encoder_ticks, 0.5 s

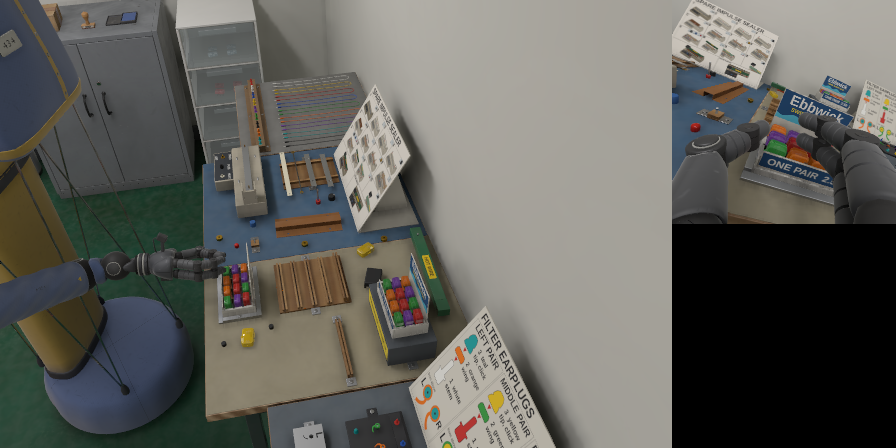R joints 21 48 -97 110 71 -13 104, 585 -182 86, 96 25 -11, 27 -90 33, 36, tips 0 -30 177, 15 28 178, -15 28 179. Torso joints 919. Base. Camera 1050 -1227 1188, -10 74 -67, 99 10 -3
2285,2600,940,3296,2851,1894,3229,36,0,-30,177,15,28,178,-15,28,179,919,0,0,2048

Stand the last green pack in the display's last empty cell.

2226,2662,984,3435,2854,1905,3138,35,0,-29,177,15,27,178,-15,28,179,919,0,0,2048
